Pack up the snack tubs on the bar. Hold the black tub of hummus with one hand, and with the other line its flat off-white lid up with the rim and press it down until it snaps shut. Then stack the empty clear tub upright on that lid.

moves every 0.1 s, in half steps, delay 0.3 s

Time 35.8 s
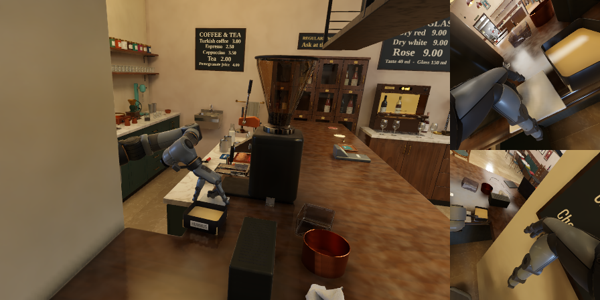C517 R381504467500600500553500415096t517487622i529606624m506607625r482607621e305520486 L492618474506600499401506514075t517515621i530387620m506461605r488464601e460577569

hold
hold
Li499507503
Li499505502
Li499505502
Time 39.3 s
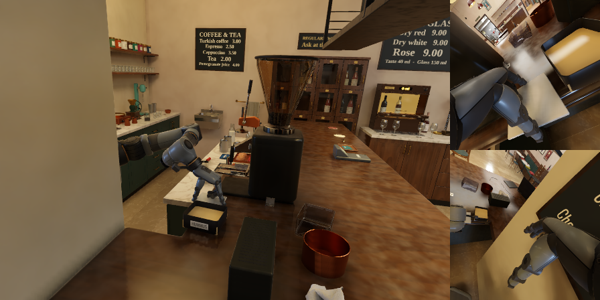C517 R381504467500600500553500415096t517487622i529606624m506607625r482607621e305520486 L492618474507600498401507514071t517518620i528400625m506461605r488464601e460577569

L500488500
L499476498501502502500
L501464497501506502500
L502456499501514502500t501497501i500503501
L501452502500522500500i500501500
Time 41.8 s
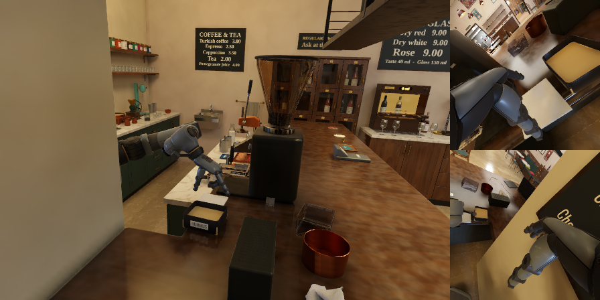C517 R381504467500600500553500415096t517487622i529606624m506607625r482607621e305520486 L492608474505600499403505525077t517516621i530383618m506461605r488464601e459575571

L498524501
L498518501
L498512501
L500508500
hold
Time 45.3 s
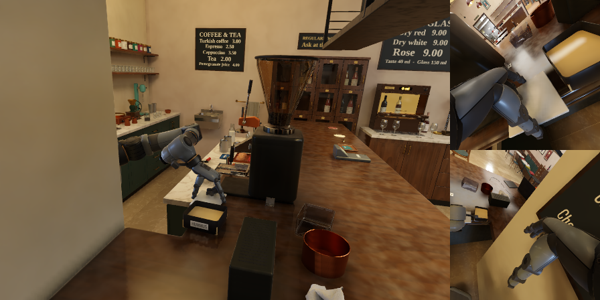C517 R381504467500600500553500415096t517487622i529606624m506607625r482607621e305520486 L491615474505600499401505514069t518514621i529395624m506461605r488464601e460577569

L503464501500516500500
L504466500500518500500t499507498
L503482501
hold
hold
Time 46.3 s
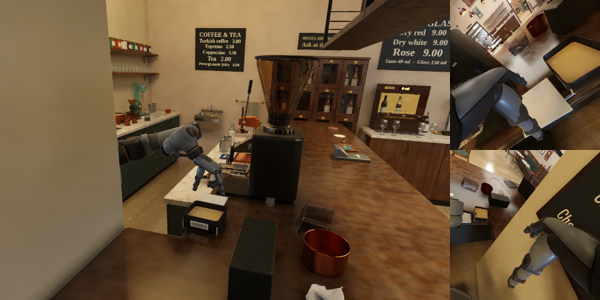C517 R381504467500600500553500415096t517487622i529606624m506607625r482607621e305520486 L491607474505600499403505525070t517516621i529397625m506461605r488464601e459575571

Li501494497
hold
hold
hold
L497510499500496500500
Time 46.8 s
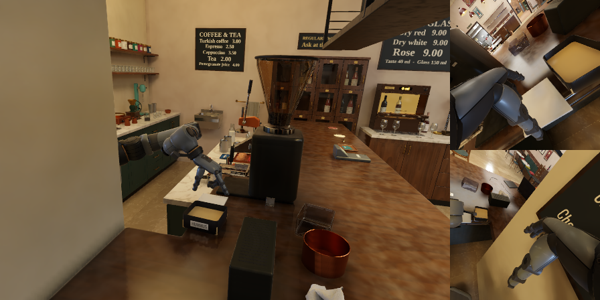C517 R381504467500600500553500415096t517487622i529606624m506607625r482607621e305520486 L491607474505600499403505525076t517516621i530384619m506461605r488464601e459575571

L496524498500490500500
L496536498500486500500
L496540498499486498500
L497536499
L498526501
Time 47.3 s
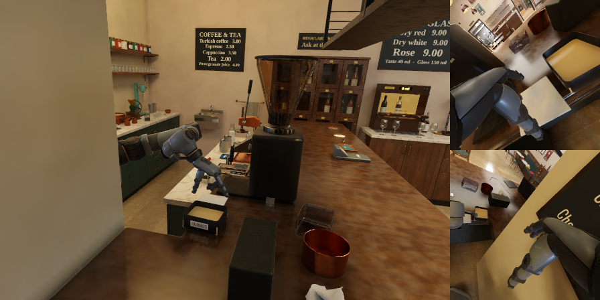C517 R381504467500600500553500415096t517487622i529606623m506607625r482607621e305520486 L491610474505600499402505520077t517516621i530383619m506461605r488464601e459576570

L498516501
L500510500
hold
hold
hold
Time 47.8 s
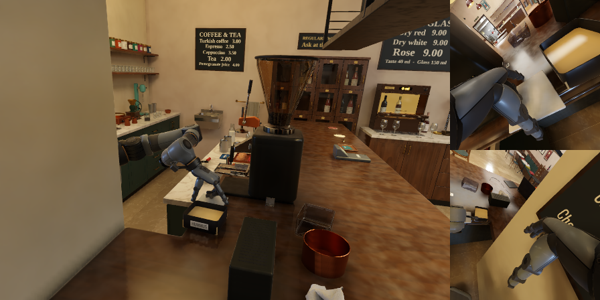C517 R381504467500600500553500415096t517487622i529606624m506607625r482607621e305520486 L490618474506600499401506515077t517516621i530383619m506461605r488464601e460578569

L498500501i499506503
hold
Li499506503
Li500505502
Li500503501
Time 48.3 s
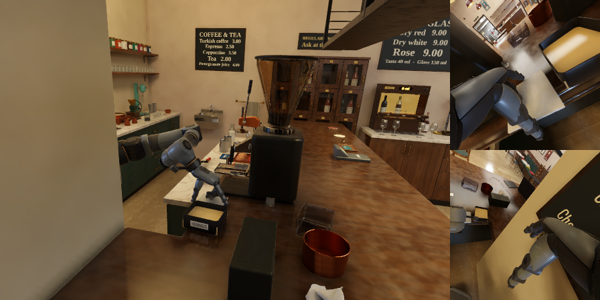C517 R381504467500600500553500415096t517487622i529606624m506607625r482607621e305520486 L490618474506600499401506515076t517516621i530386620m506461605r488464601e460578569

hold
Li500503501
Li500504502
hold
Li500504501
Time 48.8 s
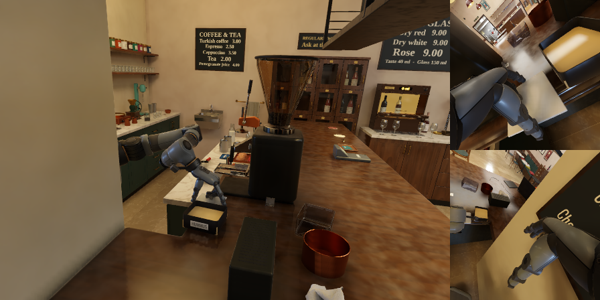C517 R381504467500600500553500415096t517487622i529606624m506607625r482607621e305520486 L490618474506600499401506515073t517516621i529392622m506461605r488464601e460578569

L500500500t499499500
hold
Lt499497501
hold
Lt500498501
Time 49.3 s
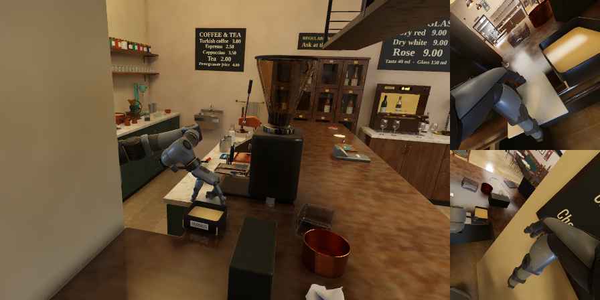C517 R381504467500600500553500415096t517487622i529606624m506607625r482607621e305520486 L490618474506600499401506515072t517517620i529395623m506461605r488464601e460578569

Lt501499501
Lt502499501
hold
L500498500
L500496500
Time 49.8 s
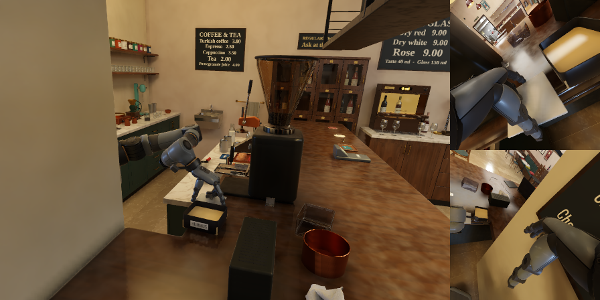C517 R381504467500600500553500415096t517487622i529606624m506607625r482607621e305520486 L490618474506600499401506515072t517516621i529395623m506461605r488464601e460578569

L500494500
L500492500
L500490500
L500488500
L500490500
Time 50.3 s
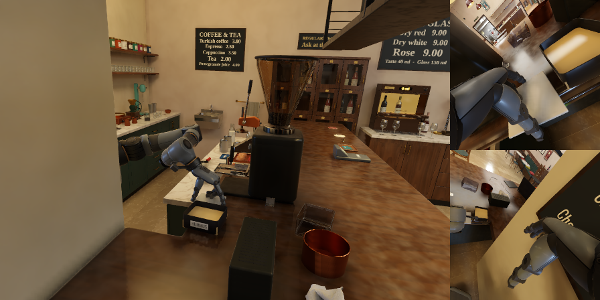C517 R381504467500600500553500415096t517487622i529606624m506607625r482607621e305520486 L491617474506600499401506515072t518516621i529395623m506461605r488464601e460578569

L500494500
hold
hold
hold
L498498501
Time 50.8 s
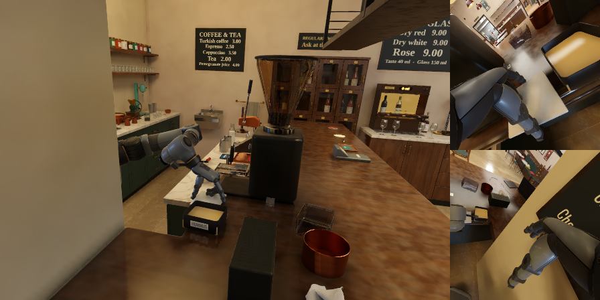C517 R381504467500600500553500415096t517487622i529606624m506607625r482607621e305520486 L491615474506600499401506515072t518516621i529395623m506461605r488464601e460578569

hold
L500494500
L500492500
L502488499
L502486499500502500500
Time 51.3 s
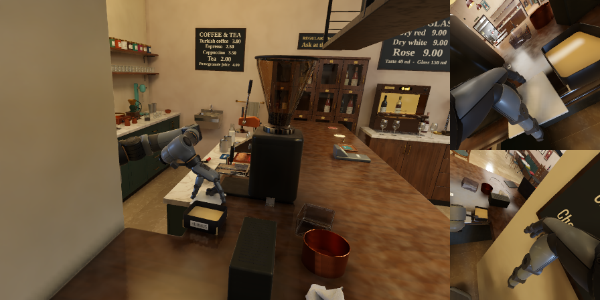C517 R381504467500600500553500415096t517487622i529606624m506607625r482607621e305520486 L490615474506600499401506515072t518516621i529395623m506461605r488464601e460577569

L503482498500504500500
L503480498500504500500
L506476499500506500500
L506476499500506500500
L508476498500506500500
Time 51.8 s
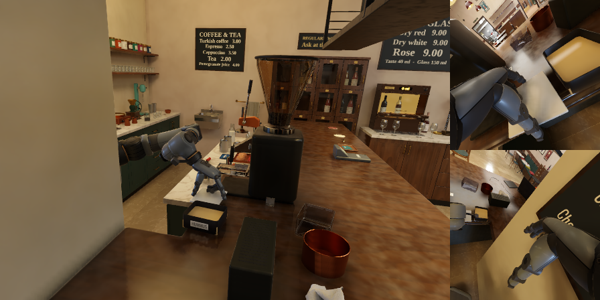C517 R381504467500600500553500415096t517487622i529606624m506607625r482607621e305520486 L491611474506600499402506517072t518516621i529395623m506461605r488464601e460577569

L508476498500508500500
L506476499500508500500
L506476499500506500500
L506480499502504499500
L504486500502504499500
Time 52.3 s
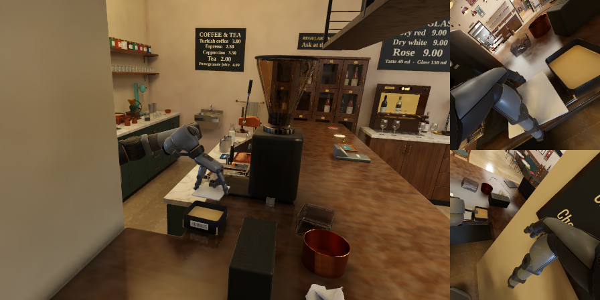C517 R381504467500600500553500415096t517487622i529606624m506607625r482607621e305520486 L493605473506600498403506523072t518516621i529395623m506461605r488464601e460576569

L502490499500504500500
L502492499
hold
hold
hold
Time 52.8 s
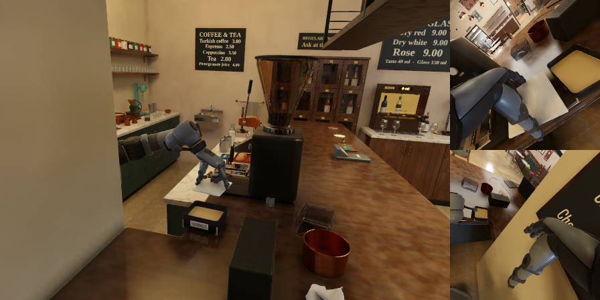C517 R381504467500600500553500415096t517487622i529606623m506607625r482607621e305520486 L494601473506600499404506527072t518516621i529395623m506461605r488464601e459575569

L499500498500502500500
L500500496500506500500
L499500494500508500500
L499500491500510500500
L498500489500514500500
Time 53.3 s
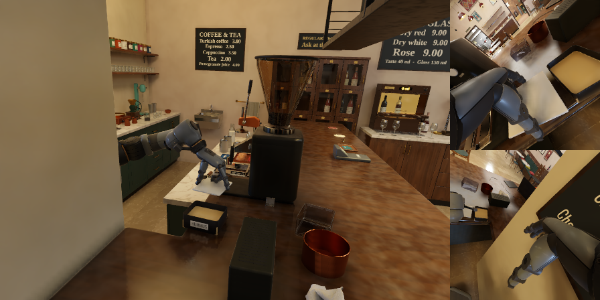C517 R381504467500600500553500415096t517487622i529606624m506607625r482607621e305520486 L494601472506600498404506529072t518516621i529395623m506461605r488464601e459575569

L499498487500518500500
L499498482500522500500
L497498479500524500500
L496500477500526500500e498494501
L497500476498530501500
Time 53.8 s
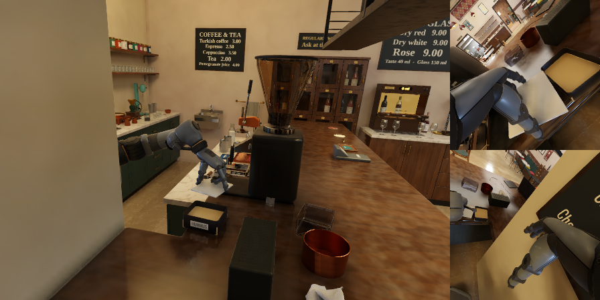C517 R381504467500600500553500415096t517487622i529606624m506607625r482607621e305520486 L494600470506600498409506541072t518516621i529395623m506461605r488464601e459575569

L497498476498530501500
L497498476500530500500
L496500474500532500500
L498500473500532500500
L496500474500532500500
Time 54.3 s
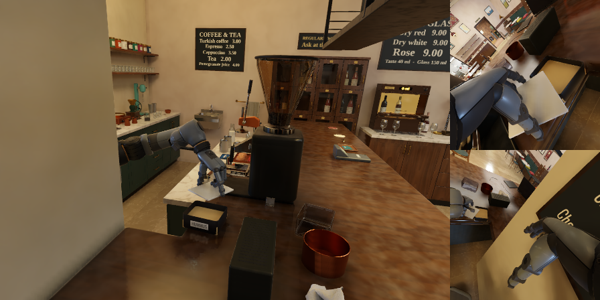C517 R381504467500600500553500415096t517487622i529606624m506607625r482607621e305520486 L493600463504600496423506563072t518516621i529395623m506461605r488464601e459575568

L496498474498532501500
L496498474498530501500
L496500474500530500500
L498500473500532500500
L498498473500532500500
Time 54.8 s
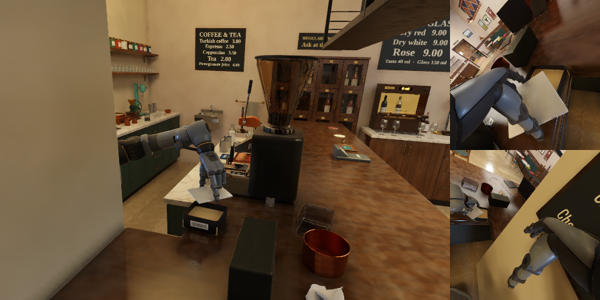C517 R381504467500600500553500415096t517487622i529606623m506607625r482607621e305520486 L493600456503600495444506583072t518516621i529395623m506461605r488464601e460576565

L496498474500530500500
L496498474500530500500
L496498474500532500500
L496498474500532500500
L496498474500530500500
